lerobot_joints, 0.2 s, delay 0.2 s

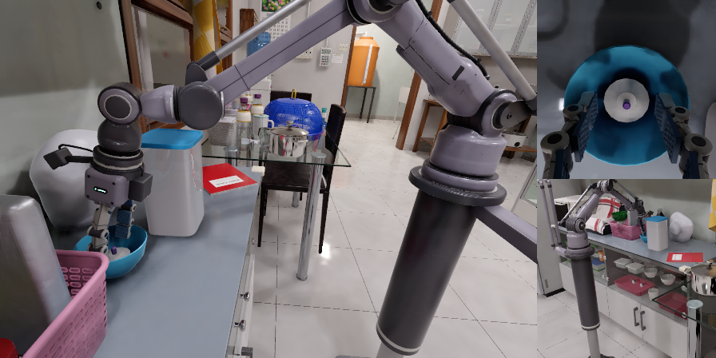R joints -16 60 123 -4 76 16, 646 166 58, 25 0 -97, 0 -100 0, 54. Camera 378 515 342, 2 -92 -39, -100 -5 6
{"j1.pos": -15.8, "j2.pos": 59.9, "j3.pos": 123.3, "j4.pos": -4.0, "j5.pos": 76.3, "j6.pos": 16.2, "grip.pos": 51}

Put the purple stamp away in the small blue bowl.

{"j1.pos": -16.7, "j2.pos": 47.6, "j3.pos": 119.9, "j4.pos": -4.2, "j5.pos": 76.4, "j6.pos": 17.1, "grip.pos": 71}
